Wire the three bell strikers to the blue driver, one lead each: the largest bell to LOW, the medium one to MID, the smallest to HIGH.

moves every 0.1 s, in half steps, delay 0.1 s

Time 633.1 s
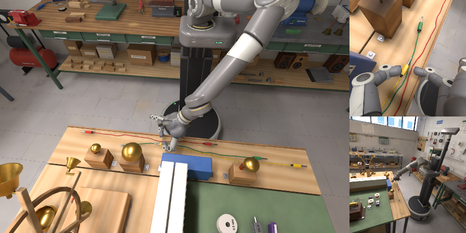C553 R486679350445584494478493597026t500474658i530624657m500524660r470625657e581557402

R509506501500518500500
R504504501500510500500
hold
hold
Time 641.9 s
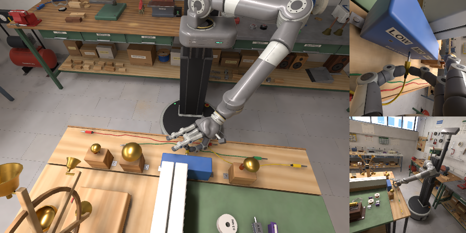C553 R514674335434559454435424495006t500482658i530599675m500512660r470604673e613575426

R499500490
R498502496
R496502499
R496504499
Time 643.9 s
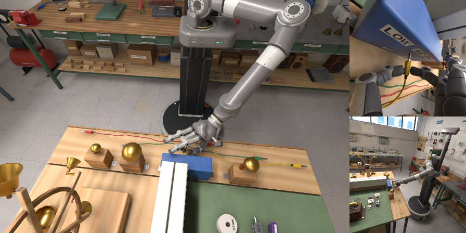C553 R511677334434559454435424495012t500479658i530607670m500515660r470608670e611577424

Rt500511495i500511493m500486493r500510492
Rt500517490i500495504m500477485r500502499
Rt500519488m500472480r500498501
Rt500517489i500492506r500497502
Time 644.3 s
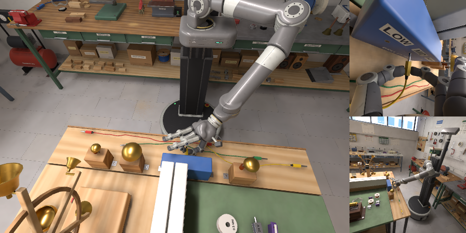C553 R511677334434559454435424495007t500483657i530616664m500514659r470615665e611577423

R503498499t500516491i500492505m500471480r500493505
R504496498499500502500i500492505r500492505
R504496493500500514500i500493505r500493505
R503498488503498524500i500492504r500495503
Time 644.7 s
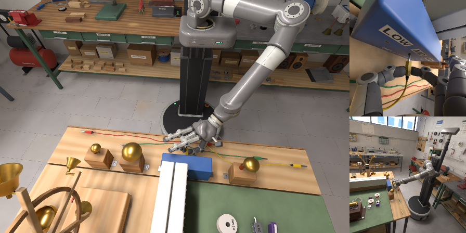C553 R511676334433558454437423496007t500484656i530606671m500514659r470607670e612578424

R503500485501498506500i500496502r500496502
R500500481498500484500i500500499r500499500
R498500482499500497500i500497501r500498501
R500498478502498516500r500496502
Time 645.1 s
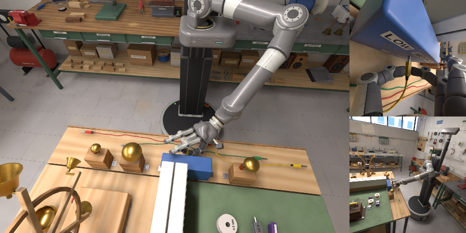C553 R511677332431557455438422496007t500483656i530602673m500513658r470604672e612581425

R502498475501498503500t500517491i500494503m500472481
R498500474498498484500
R497498476501498496500i500497501r500497501
R499496476503498514500e504540508
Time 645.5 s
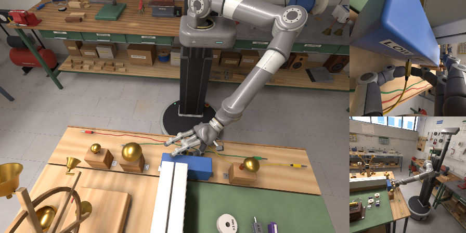C553 R511677330432557454438422496007t500483655i530596676m500513658r470600674e612582424

R500496471501498503500m500472482r500497501e488502485
R497498472498498482500r500497501
R497498479498498482500
R499496480
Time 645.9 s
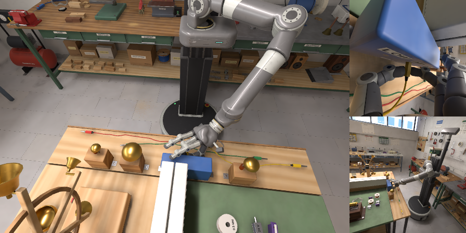C553 R511677328433558454436423496007t500483655i530595676m500513658r470595676e610581422

hold
hold
R499496487t500509496m500485493
R500496493t500501500m500499500
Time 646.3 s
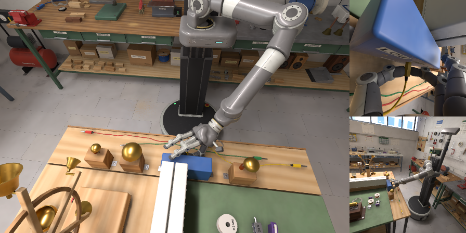C553 R511677328434558453436423496007t500483656i530595676m500513658r470595676e609579421

R501496496t500499500m500501500
R502496497t500498500m500502500
R503494499t500497499m500502499
R508492506t500493501i500509496m500508500r500509496
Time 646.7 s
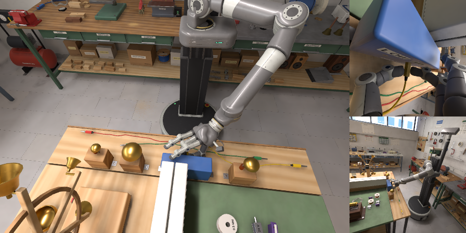C553 R511676328434559453436424495012t500480657i530595676m500515659r470595676e610578421

R515488524499500497500t500491502i500519490m500509501r500517491
R518484541494500494500t500494501i500520488r500517490
R517484543480502480500t500498500i500516489m500503501r500516489
R513486535465504465500i500512491r500514489
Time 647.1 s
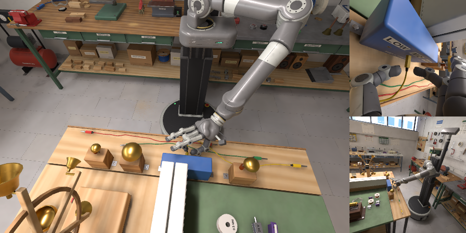C553 R515673334437560451432426498028t500472658i530613666m500524659r470611667e612574425

R509486530462506456500i500509493r500511492
R507486526464506450500t500501501e447406465
R507486522469504446500i500502498r500503498e419396449
R507488519474506445500e394394442
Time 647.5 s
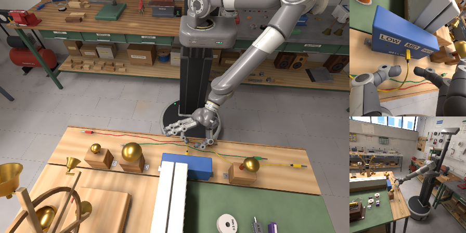C553 R518670341459563435410461520028t500473658i530624658m500524660r470624657e603553420

R506486516478506442500e376398442
R507484514484506441500i500503497
R508484513489508440500
R508486513493508438500r500501499e351428471
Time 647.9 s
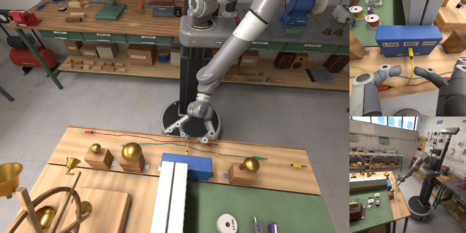C553 R520667344479567428404500528027t500473658i530622659m500524660r470624658e583537412

R509486511499510437500e357440484
R511486509504508440500e366448495
R509488508506506454500
R506492506508504467500
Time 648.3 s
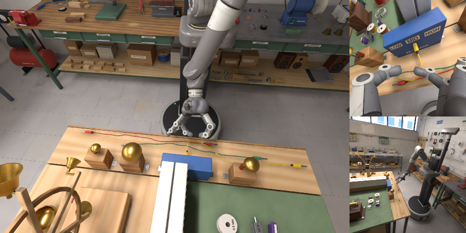C553 R523664346506570429417543536027t500473658i530622659m500524660r470623658e549522408

R507496504509504472500e431480507
R507498504509504475500e414478510
R505498503509504475500e400478518
R503496502510504478500e396482523
